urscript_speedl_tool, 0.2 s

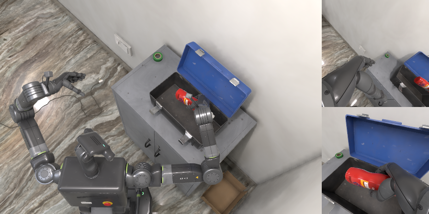R 171 1271 594, -43 86 26, 66 10 74, 37, tips 14 22 124, 20 75 125, 2 73 127, -13 73 121, -28 80 109. L -345 1124 617, 83 55 -1, 15 -25 -96, 96, tips 15 12 123, 21 -106 124, 4 -106 125, -13 -107 122, -28 -104 102. Camera 1465, 1 91 41, 100 -1 0

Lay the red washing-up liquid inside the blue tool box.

speedl(in_tool([-0.033, 0.009, 0.052, 0.00, 0.09, 0.08]), a=5) # right
rq_move(194) # right
set_thumb([0.000, 0.000, 0.000]) # right
set_index([0.000, 0.000, 0.000]) # right
set_middle([0.000, 0.000, 0.000]) # right
set_ring([0.000, 0.000, 0.000]) # right
set_little([0.000, 0.000, 0.000]) # right
speedl(in_tool([0.000, 0.000, 0.000, 0.00, 0.00, 0.00]), a=5) # left
rq_move(0) # left
set_thumb([0.000, 0.000, 0.000]) # left
set_index([0.000, 0.000, 0.000]) # left
set_middle([0.000, 0.000, 0.000]) # left
set_ring([0.000, 0.000, 0.000]) # left
set_little([0.000, 0.000, 0.000]) # left
